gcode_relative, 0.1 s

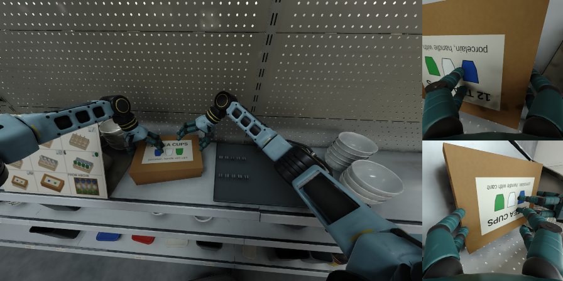R 592 7 115, -1 64 -77, 1 77 64, 96, tips 18 -54 132, 19 58 131, -19 58 131, -19 -53 132. L 591 191 83, -1 -21 -98, 0 98 -21, 101, tips 19 63 130, 19 -55 132, -19 -55 132, -19 63 130. Base. Head -8 42. Camera 137 -10 524, 73 -11 -67, -15 -99 0

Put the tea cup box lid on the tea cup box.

T1 G91 G1 X-0.1 Y0.3 Z1.7 A-0.2 B0.0 C0.1 S95.5
T1 M100 (thumb) 0.2 -1.6 -0.6
T1 M100 (ring) 0.0 -2.1 -0.1
T2 G91 G1 X-0.1 Y0.5 Z1.5 A-0.3 B0.0 C0.1 S84.7
T2 M100 (index) 0.0 0.9 -0.4
T2 M100 (middle) 0.0 1.4 -0.5
